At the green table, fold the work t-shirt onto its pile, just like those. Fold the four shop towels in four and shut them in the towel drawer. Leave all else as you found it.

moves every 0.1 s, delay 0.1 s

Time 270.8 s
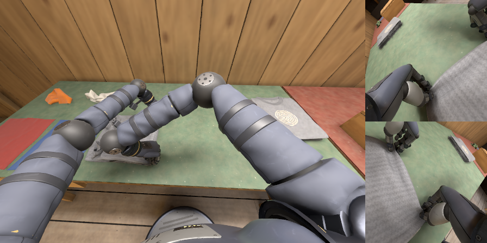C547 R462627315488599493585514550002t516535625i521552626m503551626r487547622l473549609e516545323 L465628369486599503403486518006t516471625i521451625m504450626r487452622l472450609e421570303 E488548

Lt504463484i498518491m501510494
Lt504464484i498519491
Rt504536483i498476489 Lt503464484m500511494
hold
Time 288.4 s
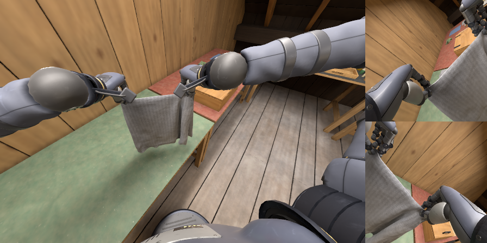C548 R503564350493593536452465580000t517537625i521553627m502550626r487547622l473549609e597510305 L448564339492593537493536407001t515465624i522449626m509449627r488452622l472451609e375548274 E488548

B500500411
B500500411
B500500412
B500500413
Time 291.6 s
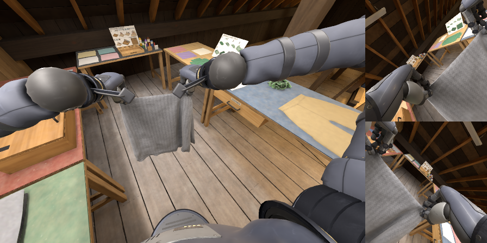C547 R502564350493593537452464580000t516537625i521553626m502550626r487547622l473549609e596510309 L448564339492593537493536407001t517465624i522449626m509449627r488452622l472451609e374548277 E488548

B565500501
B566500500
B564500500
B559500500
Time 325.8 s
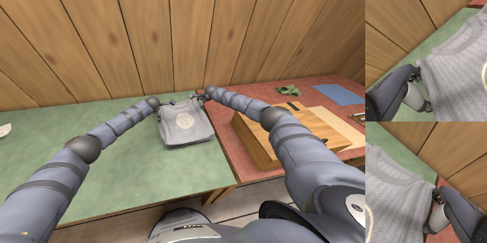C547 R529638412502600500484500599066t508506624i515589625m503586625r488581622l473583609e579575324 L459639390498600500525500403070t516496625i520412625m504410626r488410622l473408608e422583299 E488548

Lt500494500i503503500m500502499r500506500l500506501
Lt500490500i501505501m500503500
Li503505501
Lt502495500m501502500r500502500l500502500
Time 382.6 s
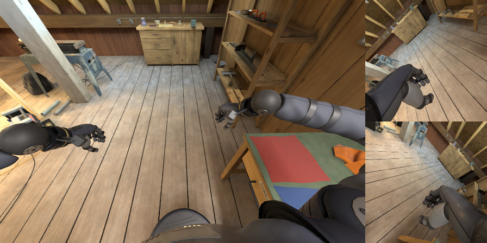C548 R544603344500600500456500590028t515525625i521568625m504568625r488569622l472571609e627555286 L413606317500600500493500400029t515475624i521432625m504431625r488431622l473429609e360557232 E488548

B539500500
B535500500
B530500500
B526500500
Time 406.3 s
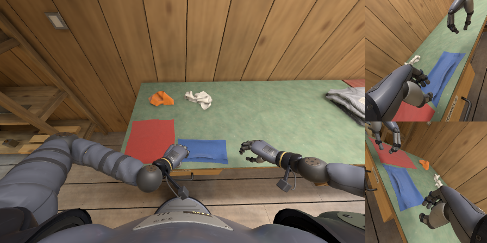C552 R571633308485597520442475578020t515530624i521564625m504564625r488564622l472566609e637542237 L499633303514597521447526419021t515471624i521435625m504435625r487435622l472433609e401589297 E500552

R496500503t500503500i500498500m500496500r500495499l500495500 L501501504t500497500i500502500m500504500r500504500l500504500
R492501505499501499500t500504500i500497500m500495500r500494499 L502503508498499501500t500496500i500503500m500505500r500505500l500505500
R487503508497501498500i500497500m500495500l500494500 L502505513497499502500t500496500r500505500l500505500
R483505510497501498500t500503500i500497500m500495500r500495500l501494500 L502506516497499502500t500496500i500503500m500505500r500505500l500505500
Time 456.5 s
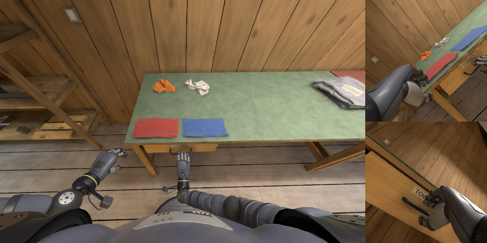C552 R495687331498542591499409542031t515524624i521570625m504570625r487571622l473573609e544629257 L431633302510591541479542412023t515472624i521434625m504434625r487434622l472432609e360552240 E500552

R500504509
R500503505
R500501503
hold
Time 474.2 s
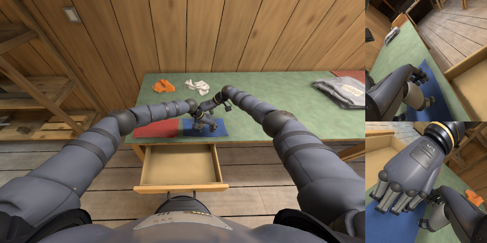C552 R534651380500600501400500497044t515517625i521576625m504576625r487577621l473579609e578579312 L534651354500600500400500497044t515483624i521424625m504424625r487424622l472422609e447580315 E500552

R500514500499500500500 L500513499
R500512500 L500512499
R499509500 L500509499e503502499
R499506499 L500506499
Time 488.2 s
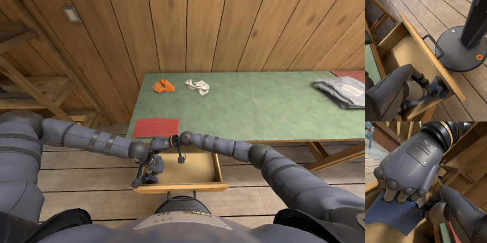C552 R458657322453588498412453498000t515538625i520552626m504551626r487547622l472549610e572606295 L459657295453588499412453498000t514459625i520447626m504448625r488452622l472451609e390566300 E500552

hold
hold
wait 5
R502502501 L503503500
R504506501 L505507500
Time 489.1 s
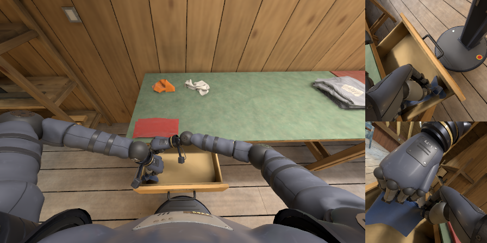C552 R458657322453588498412453498000t515538625i520552626m504551626r487547622l472549610e572606295 L459657295453588499412453498000t514459625i520447626m504448625r488452622l472451609e390566300 E500552

R508510501e503503496 L508511501
R511512501 L511512501
R514511501 L515511501
R516507501 L517508501e517508510
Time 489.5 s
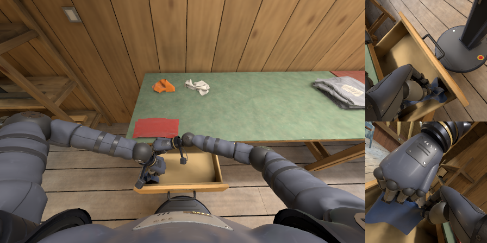C552 R461662322453588498412453498000t515538625i520552626m504551626r487547622l472549610e574609292 L462661296453588499412453498000t514459625i520447626m504448625r488452622l472451609e394570302 E500552

R518505501 L518506500e518507510
R518505501 L519505500
R517505501 L518506501
R516506501 L517508501
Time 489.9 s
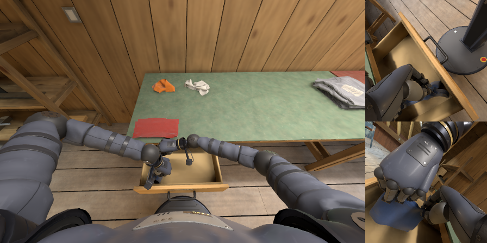C552 R468665322453588499412453498000t515538625i520552626m504551626r487547622l472549610e579610289 L469664296453588499412453498000t514459625i520447626m504448625r488452622l472451609e401574306 E500552

R515508501 L517509500
R515509501 L516510500
R515511501 L516511500
R514511502 L515511501
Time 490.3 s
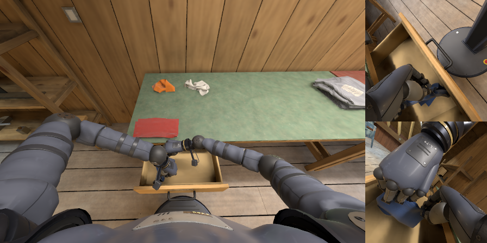C552 R474668322453588498412453498000t515538625i520552626m504551626r487547622l472549610e581611286 L475668296453588499412453498000t514459625i520447626m504448625r488452622l472451609e406577307 E500552

R512511501 L513511501
R510509501 L511510500
R507507501 L508508500
R505505501 L506506500
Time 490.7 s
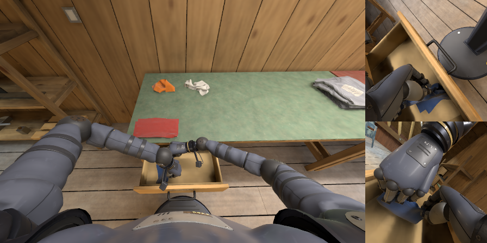C552 R479672322453588498412453498000t515538625i520552626m504551626r487547622l472549610e582613283 L480672296452588499412452498000t514459625i520447626m504448625r488452622l472451609e411581308 E500552

R502502501
hold
R500499501
hold
L502500500
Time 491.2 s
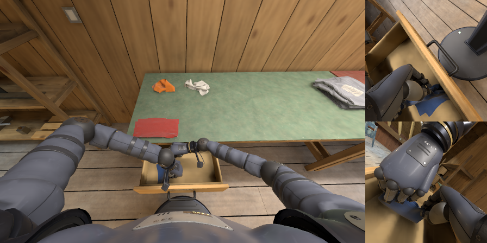C552 R480674322453588499412453498000t515538625i520552626m504551626r487547622l472549610e582614282 L481674296453588499412453498000t514459625i520447626m504448625r488452622l472451609e413582308 E500552

R502502501 L503503501
R504506501 L505506501
R507509502 L508510501
R509511502e500502498 L510512501
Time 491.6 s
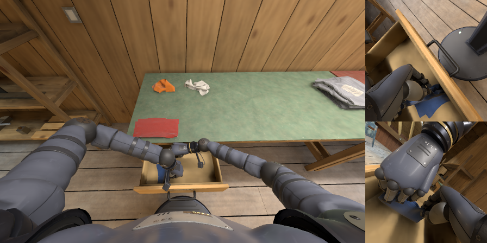C552 R482676322453588498412453498000t515538625i520552626m504551626r487547622l472549610e582615281 L483676296453588499412453498000t514459625i520447626m504448625r488452622l472451609e415584308 E500552

R510512502e500502498 L511513501
R510513502 L512513501
R510512501 L512513501e515507501
R510512501 L512512500
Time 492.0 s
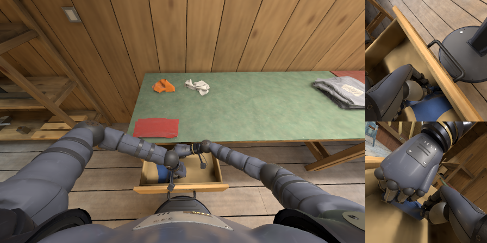C552 R486681323453588499412453498000t515538625i520552626m504551626r487547622l472549610e582615280 L486681297452588499412452498000t514459625i520447626m504448625r488452622l472451609e418587308 E500552

R511512501 L512512501
R510511502 L512512501
R510510502 L511511501
R509509501 L511509500
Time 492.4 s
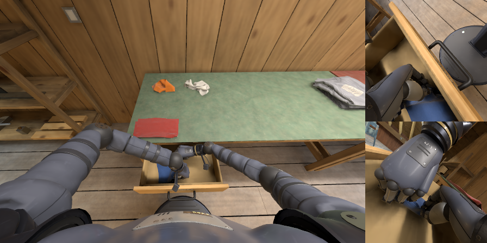C552 R490686323453588499412453498000t515538625i520552626m504551626r487547622l472549610e581617278 L490686297452588499412452498000t514459625i520447626m504448625r488452622l472451609e424590308 E500552

R507506501 L509506500
R504504501 L507504500
R502501501
R501500501
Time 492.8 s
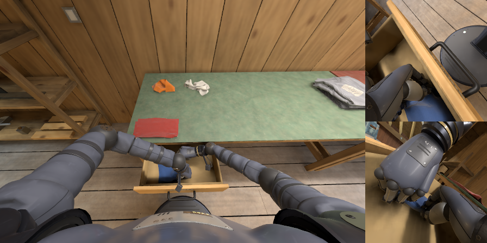C552 R493689323453588499412453498000t515538625i520552626m504551626r487547622l472549610e580618277 L493689297452588499412452498000t514459625i520447626m504448625r488452622l472451609e427593307 E500552

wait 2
Rt504535483 L502500500t506465482
R500498501t503525489i500487494m500496496r500505501l499504500 L502499500t504476488i499513494m501504497r499496500l499495500
R501498501t501505497i501504500m500507499r500509500l499511500 L503499500t502496496i500498498m500493499r499488500l499490501
R502498501t500491500i500507499m500511500r500521502l499517501 L503498500t501512500i501487501m500489500r500485500l499483501
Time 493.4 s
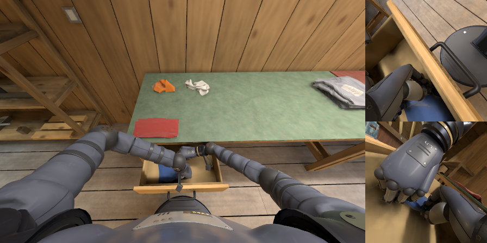C552 R493689323453588499412453498000t515538625i521553626m504551626r487548622l472550610e581618277 L494689297453588499412453498000t514459625i520447626m504448625r487451622l472450609e428593307 E500552

R502498500t500488500i499512499m500513500r500515500l500515500 L503499500t502515500i501487499m500486500r501488499l501484500
R502498500t500486501i499513499m500511500l501508499 L503499501t501516501i501489500m500490501r501491499l501489499
Rt500494500i500508500m500506500r500503499l501504499 L502499501t500507500i500496499m500496500
Rm500501500 Lt500501500l500499499
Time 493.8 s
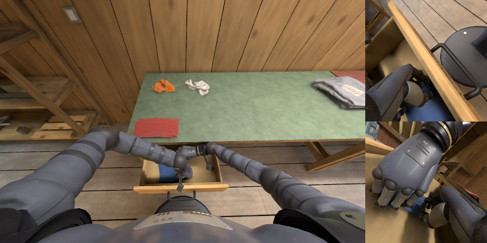C552 R494688324453588499412453498024t515527624i521566625m504566625r487566622l472567609e582617277 L495688297453588499412453498025t515473624i521433625m504433625r488435621l472432610e429593307 E500552

Rt500501500i500499500 Li500501500
hold
hold
R507494500 L507494500e501502499
R513487500500500499500 L514487500500500499500e501505497
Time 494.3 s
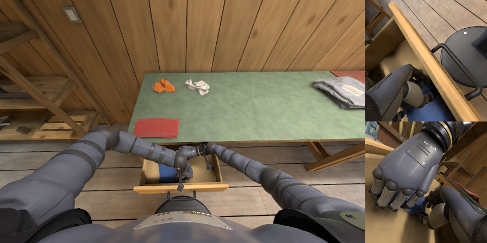C552 R494688324453588499412453498024t515527624i521567625m504566625r487567622l472568609e582617277 L495688297453588499412453498024t515473624i521434625m504434625r488433621l472431609e429593307 E500552

R517478500500500497500 L518478500500500497500
R516470500500500495500e531479507 L517470500500500495500
R514465500500500493500e532473511 L513465501500500494500
R512464500500500492500e529471513 L507464501500500492500
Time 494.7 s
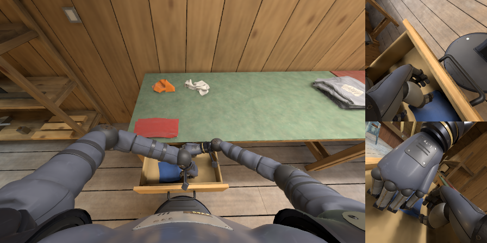C552 R501678324458591499409458498024t515527624i521566625m504566625r487567622l472568609e592612278 L502678297458591499409458498024t515473624i521434625m504434625r488433621l472431609e428592308 E500552

R513465500500500492500e527470512 L499464500500500491500
R516465499500501492500e526469511 L492466500500499491500
R519466498500501492500e525468508 L486467501501499491500
R520468498500501492500 L482468501501499490500
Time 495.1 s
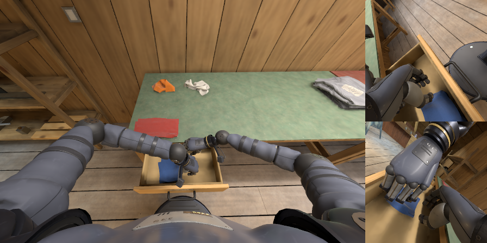C552 R508663324469595500405469499024t515527624i521566625m504566625r487567622l472569609e604599283 L502663298470595499405470497024t515473624i521434625m504434625r488433621l472431609e420585309 E500552

R519469498499501492500 L478469501500498490500
R517471498499502492500 L474471501500498490500
R513474499500502492500 L470474503500498492500
R508477499500501493500 L468478505500498493500
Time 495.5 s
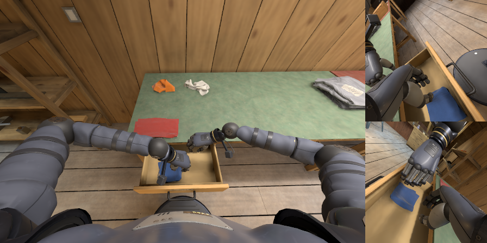C552 R516650323480598500402480501024t515527624i521566625m504566625r487567622l472569609e612587284 L492650298484599500401484494024t515473624i521434625m504434625r488433621l472431609e402578304 E500552

R504481500499501493500 L467481508500499494500
R503484500499501494500 L466484511500499495500
R502486500500501494500 L467486515500499496500
R502488501500501495500 L467488517500499496500
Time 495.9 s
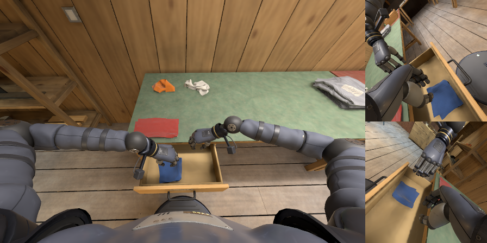C552 R519642323491600500400491503024t515527624i521566625m504566625r487567622l472569609e615579287 L477641303493600500401493492024t515473624i521434625m504434625r488433621l472431609e382567292 E500552

R501489501500501496500 L467490519500499497500
R501490501500501496500e499491506 L467492520500499498500
R500492501500500497500 L468493521500500498500
R500494501499500497500 L468494521500500498500
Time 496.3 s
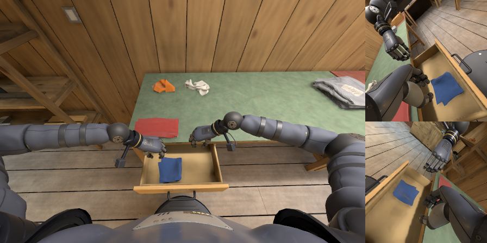C552 R519638323496600500400496504024t515527624i521566625m504566625r487567622l472569609e614577289 L465638310497600500400497491024t515473624i521434625m504434625r488433621l472431609e374561284 E500552

R500496501 L469495522
R501496501500501498500 L469496521500500499500
R501497501 L472497520e494495490
R500498501 L476499517e496495494
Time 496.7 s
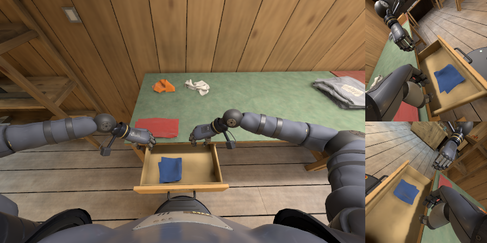C552 R520636324500600500400500505024t515527624i521566625m504566625r487567622l472569609e614575290 L452636319500600500400500491024t515473624i521434625m504434625r488433621l472431609e369558276 E500552

L482499514
R500500501 L488500509
L494500505
hold
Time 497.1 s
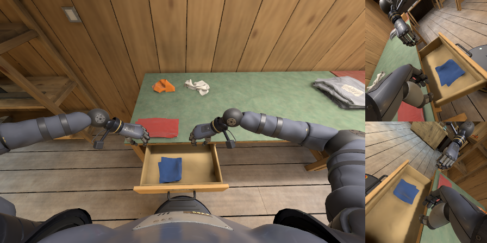C552 R520636324500600500400500505024t515527624i521566625m504566625r487567622l472569609e614575290 L445635325500600500400500491024t515473624i521434625m504434625r488433621l472431609e368557275 E500552

hold
hold
hold
R493500505500499500500t500496500i500504500m500505500r500504500l500505500 L501500510t500505500i500495500m500495500r500495500l500494500
R485500510t500490500i500510500m500510500r500510500l500510500 L501501522t500510500i500490500m500490500r500490500l500490500
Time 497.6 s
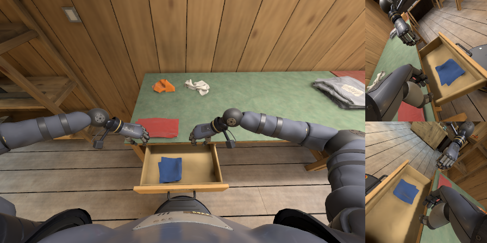C551 R519636324500600500400500505024t515527624i521567625m504566625r487567622l472569609e614575290 L445635325499600500400499491024t515473624i521434625m504434625r488433621l472431609e368557275 E500552

R476501516500499500500 L502502534500501500500
R470502519500498500500 L503502542500502500500
R465502521500498500500l500502500 L504502545500502500500e522505532
R463502521500498500500 L505503544500502500500
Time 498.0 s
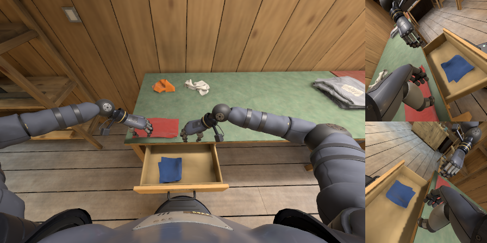C552 R507636332500600499400500502043t515518624i521576625m504576625r487577622l472578609e601578300 L446636342500600500400500493044t515482624i521424625m504424625r488423621l472422609e376560286 E500552

R461503520501498500500 L506503542500502500500
R460504519e460503521 L506504539
R459505518500499500500e458502519 L507505535501501500500
R459507517500499500500e456504516 L507507532501501500500
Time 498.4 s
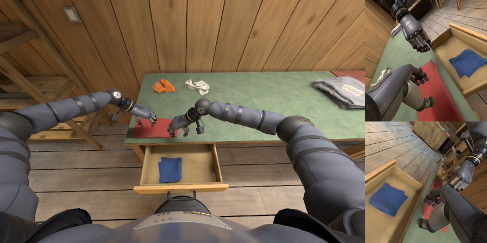C552 R492638340500600500400500500044t515517624i521576625m504576625r487577622l472579609e589580307 L448638357500600499400500495044t515483624i521424625m504424625r488423621l472422609e384563296 E500552

R459509515e456506512 L508509529
R459511514501499500500e456506509 L508511526500501500500
R459513513e455507505 L509513523
R460514512e453507503 L509514521
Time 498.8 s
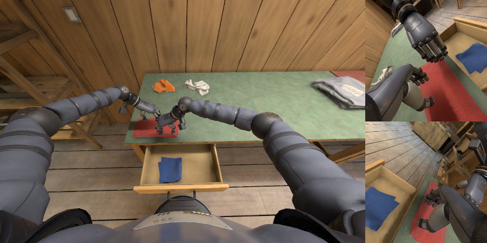C552 R472643347500600499400500498044t515517624i521576625m504576625r487577622l472579609e565583313 L452643371500600499400500497044t515483624i521424625m504424625r488423621l472422609e398568306 E500552

R464514510e457506500 L509515516
R469513508e462505498 L508514512501501501500
R477510505e471503497 L506510508
R484507503 L505507505
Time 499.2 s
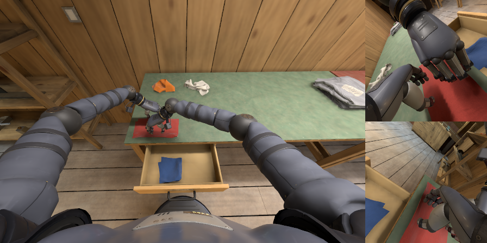C552 R460648350500600499400500498044t515517624i521576625m504576625r487577622l472579609e551584313 L455648376500600500400500498044t515483624i521424625m504424625r488423621l472422609e407572309 E500552

R492504502
hold
hold
hold
R501503500500499500500 L500503500
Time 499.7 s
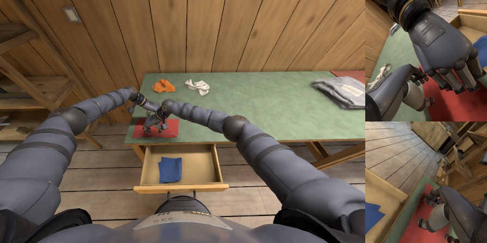C552 R457650351500600500400500498044t515517624i521576625m504576625r487577622l472579609e545585312 L456650377499600500400499498044t515483624i521424625m504424625r488423621l472422609e409573310 E500552

R500507501 L500507501
R500511501 L500511502
R500513502 L500513502
R500513502 L500514501
